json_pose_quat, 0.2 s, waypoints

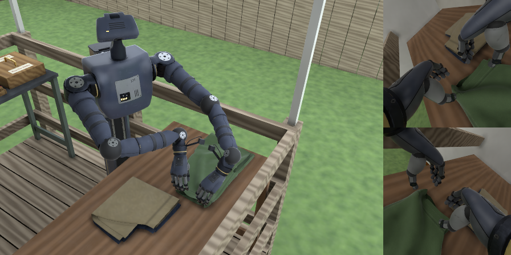R 529 43 78, 15 15 -98, 70 -72 0, 44, tips 15 17 124, 21 76 125, 4 76 125, -12 78 122, -28 79 109. L 633 68 79, -12 -1 -99, -8 100 0, 52, tips 15 -13 125, 21 -80 126, 4 -81 125, -13 -81 122, -28 -83 110. Base. Camera 1447 -637 1224, -64 49 -59, 60 80 2
{"right": {"position": [0.529, 0.043, 0.078], "rotation": [0.040, -0.921, -0.375, -0.097], "gripper": 0.044, "thumb": [0.015, 0.017, 0.124], "index": [0.021, 0.076, 0.125], "middle": [0.004, 0.076, 0.125], "ring": [-0.012, 0.078, 0.122], "little": [-0.028, 0.079, 0.109]}, "left": {"position": [0.633, 0.068, 0.079], "rotation": [0.059, 0.039, -0.997, 0.002], "gripper": 0.052, "thumb": [0.015, -0.013, 0.125], "index": [0.021, -0.080, 0.126], "middle": [0.004, -0.081, 0.125], "ring": [-0.013, -0.081, 0.122], "little": [-0.028, -0.083, 0.110]}, "base": [0.000, 0.000, 0.000]}

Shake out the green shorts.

{"right": {"position": [0.529, 0.043, 0.065], "thumb": [0.015, 0.017, 0.125], "middle": [0.004, 0.077, 0.125]}, "left": {"position": [0.634, 0.068, 0.064], "rotation": [0.059, 0.040, -0.997, 0.002]}, "base": [0.000, 0.000, -0.001]}
